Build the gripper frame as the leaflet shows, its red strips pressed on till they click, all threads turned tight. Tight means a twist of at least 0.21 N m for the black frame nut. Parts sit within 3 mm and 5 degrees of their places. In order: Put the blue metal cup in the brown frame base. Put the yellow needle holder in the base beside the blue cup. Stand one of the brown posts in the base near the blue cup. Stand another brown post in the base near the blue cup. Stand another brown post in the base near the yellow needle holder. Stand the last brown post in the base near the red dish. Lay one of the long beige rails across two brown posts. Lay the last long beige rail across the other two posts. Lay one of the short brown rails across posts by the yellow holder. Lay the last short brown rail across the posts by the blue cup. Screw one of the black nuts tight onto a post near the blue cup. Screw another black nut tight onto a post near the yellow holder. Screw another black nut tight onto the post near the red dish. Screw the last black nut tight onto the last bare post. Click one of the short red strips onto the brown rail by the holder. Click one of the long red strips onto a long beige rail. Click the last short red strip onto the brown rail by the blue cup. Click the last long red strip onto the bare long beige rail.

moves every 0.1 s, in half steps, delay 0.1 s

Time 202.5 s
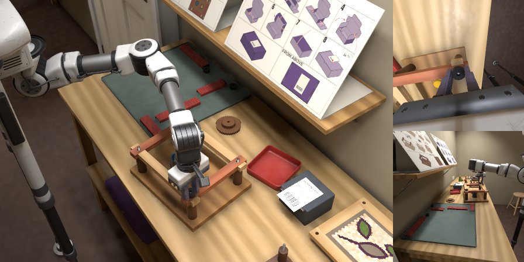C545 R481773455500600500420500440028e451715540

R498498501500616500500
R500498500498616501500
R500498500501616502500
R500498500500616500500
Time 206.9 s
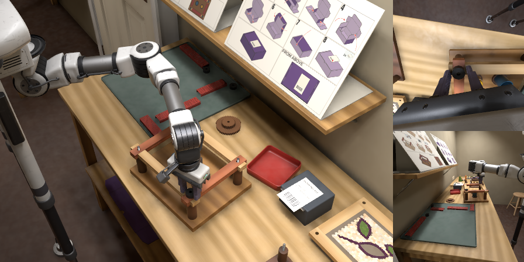C545 R481773455500600500413500550037e451717540

R500500500500384500500
R500500500502386499500
R500498500502386499500
R500500500500386500500
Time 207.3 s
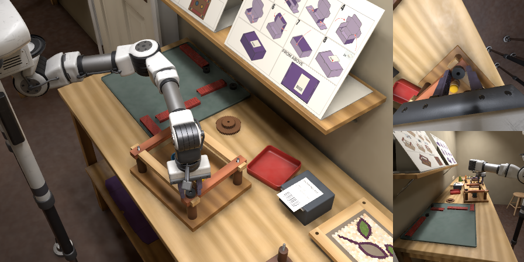C545 R481772455499600500405500470037e451715540

R500500500500386500500
R500500500500384500500
R500500500500384500500
R500500500500410500500
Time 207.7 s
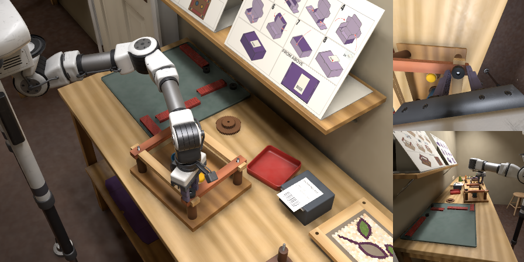C545 R481772454499600500458500409037e450713540

R500500500500454500500
R500500500
hold
hold
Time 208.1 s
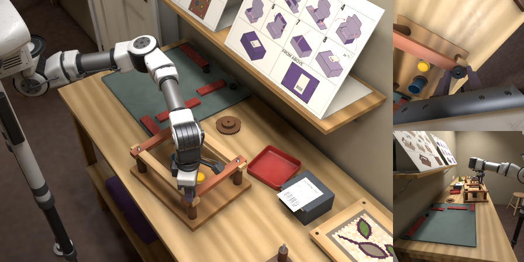C545 R481772455499600499487499401037e450712540

hold
hold
R500502500
R500504500
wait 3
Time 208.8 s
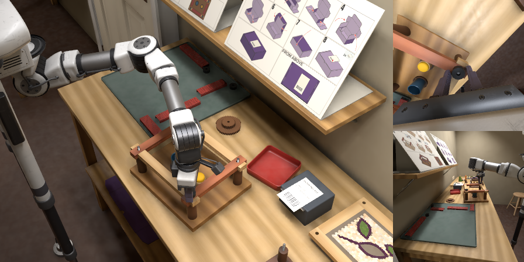C545 R481773455500600499487499401037e450712540

R500500500500500500479
hold
hold
hold
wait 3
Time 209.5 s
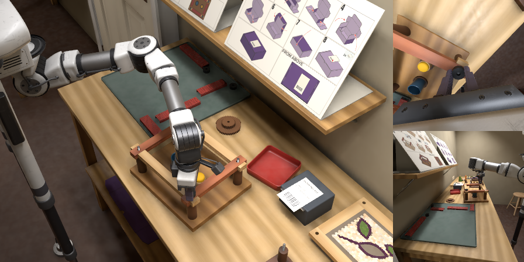C545 R481773455500600500487499401027e450712540

hold
R500500500500524500500
R500500500500564500500
R500500500500594500500
R499500498500606500500
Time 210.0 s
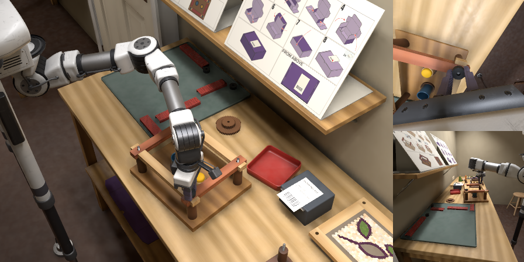C545 R481773455500600500459500409027e450713540

R499498498500608500500
R499498498500608500500
R499498498500608500500
R499498498500608500500
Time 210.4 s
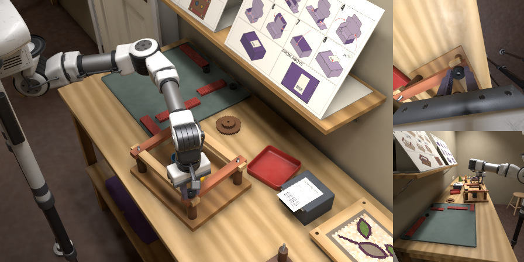C545 R481773455500600500407500464027e451714540

R499498498498608501500
R499498498498608501500
R499498498498608501500
R499498498498608501500e501514502
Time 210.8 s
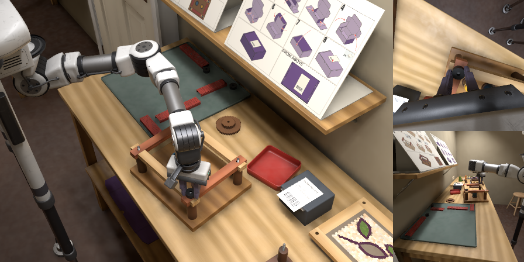C545 R481773455500600501408500539027e451716540

R499498498498608501500
R499498498498608501500
R499498498498608501500
R499498498498608501500
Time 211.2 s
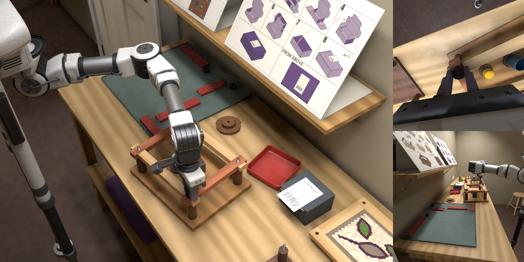C545 R481773455500600500462500593027e451718540

R499498498498584501500
R499498498500544500500
R499498498500516500500
hold
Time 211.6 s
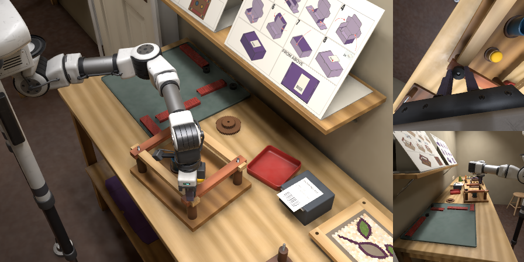C545 R481773455500600500507500600027e451719540

hold
R499498498500504500513
hold
hold
hold
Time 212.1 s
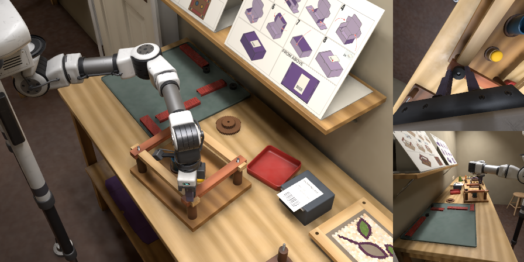C545 R481773454500600500509500600037e451719540

hold
hold
R499488503500498500500
R499462503
R491436512500490500500
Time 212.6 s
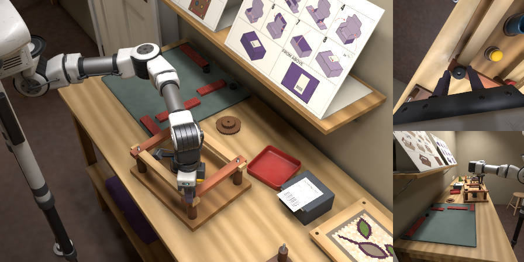C545 R481772455500600500509500600040e451718540

R477418531500476500500
R460422553500466500500
R447438571500464500500
R440464585501468502500
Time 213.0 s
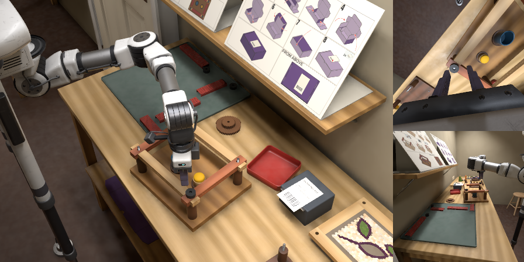C545 R477757461501600500495500600040e450710547

R438484593501470502500
R438502597501472502500e468504604
R441514598500474500500
R445522600498476501500
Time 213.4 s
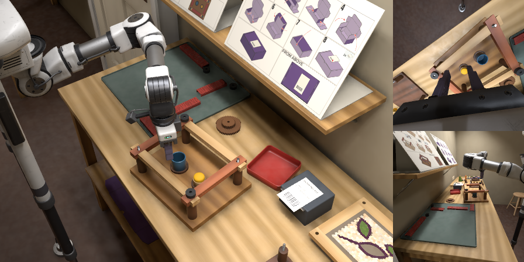C545 R464753479501600500473500596040e444707567

R449528600499478503500
R454534600501478502500
R457538602501480502500
R462540601501480502500
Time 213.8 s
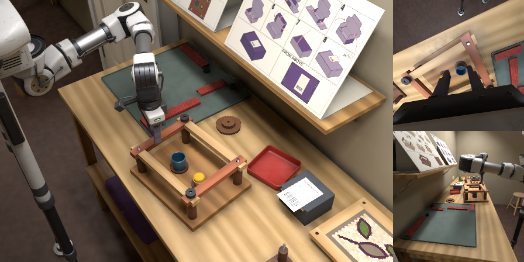C545 R454758500501600500457501590040e434710589

R466542601501480502500
R472544602500480500500
R475544603500482500500
R480544604500482500500
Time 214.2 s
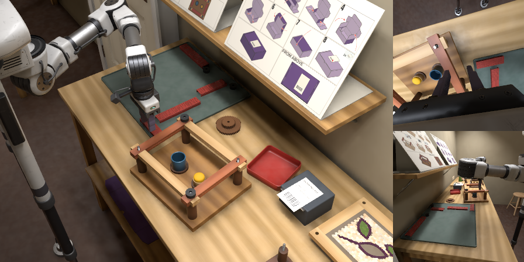C545 R447767522501600500444500583040e417716608

R486544603500482500500
R492544604501482502500e400538551
R497544605501482502500e404532539
R505544606502482499500e407528532
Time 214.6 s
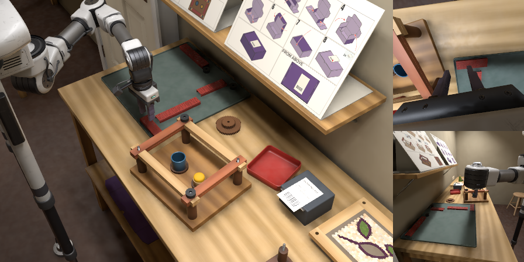C545 R444776544500600500434501575040e396723621

R509542605502484499500
R514538606500484500500
R522538607500482500500
R528536605502482499500
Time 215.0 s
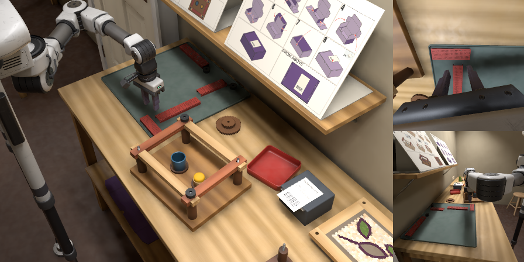C545 R446785566500600500425501566040e377728626

R532534605503482501500
R540530602503484501500
R546526601502484499500
R554522598502484499500e515514498
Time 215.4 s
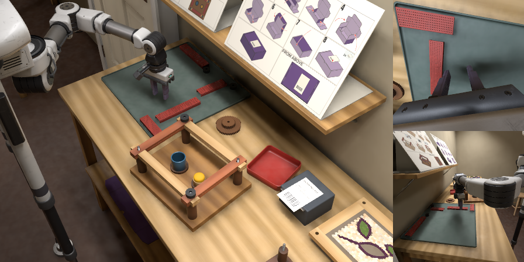C545 R453792588500600500417500556040e371731627

R560518597500484500500e530514495
R565514594500484500500e541508493
R572510589502484499500e549504491
R578506583502484499500
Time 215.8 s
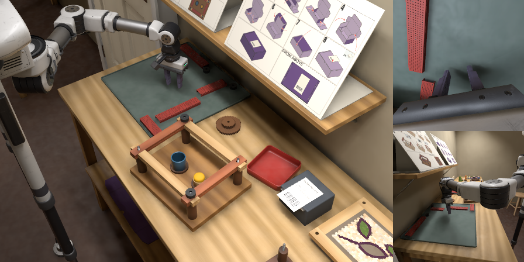C545 R465796609500600500411500546040e376733627

R583500580502484499500
R587494575502486499500
R587490568502490499500
R579490555502494499500
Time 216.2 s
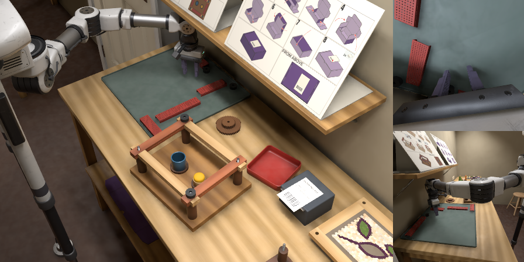C545 R482797626500600500407500536040e391733623

R561492537
R540494520
R520496506
hold
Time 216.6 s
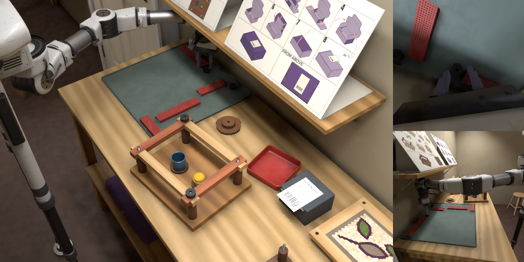C545 R494795635500600500406500533040e406732616

hold
hold
hold
R500518500
R499534498499498498500
